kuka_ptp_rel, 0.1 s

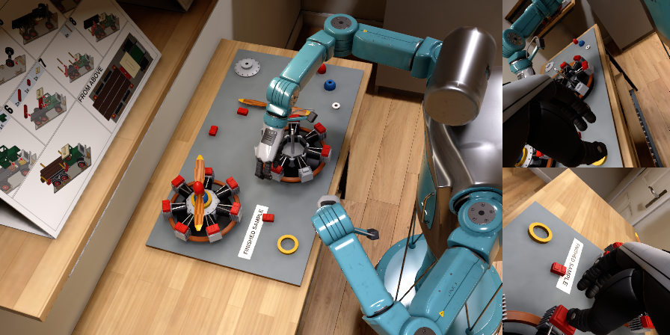R joints 103 31 -86 92 90 -57 0, 562 -40 116, 0 0 -100, 48 88 0, 27, tips 15 27 124, 21 68 125, 4 68 125. L joints 86 58 -44 116 114 -89 -25, 417 203 214, 0 0 -100, -7 100 0, 28, tips 15 -25 125, 22 -68 126, 4 -68 126. Torso joints 212. Base. Camera 491 908 1427, 8 -59 -81, -100 -3 -7

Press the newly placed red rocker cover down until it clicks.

R: PTP_REL {A1 0.85, A2 0.08, A3 0.59, A4 0.24, A5 0.59, A6 -0.96, A7 0.26}
R: GRIP(30.0)
L: PTP_REL {A1 0.03, A2 0.09, A3 0.07, A4 0.23, A5 0.06, A6 0.04, A7 0.15}
L: GRIP(28.5)
